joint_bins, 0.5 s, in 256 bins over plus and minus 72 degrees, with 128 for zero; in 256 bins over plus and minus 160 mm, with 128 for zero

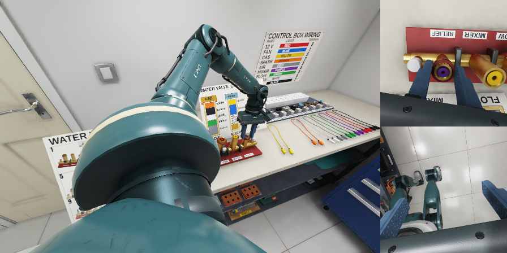R joints -6 124 35 121 -47 92 -136, 308 -280 368, 0 0 -100, 0 -100 0, 110. L joints -54 131 14 79 -41 56 73, 471 443 103, -3 -15 -99, -98 21 0, 33. Torso joints 413. Base. Head 71 38. Camera 57 81 533, 26 74 -62, 95 -33 0

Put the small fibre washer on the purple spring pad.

128 128 128 128 128 128 128 255 128 128 128 128 128 128 128 100 128 128 128 128 128 128
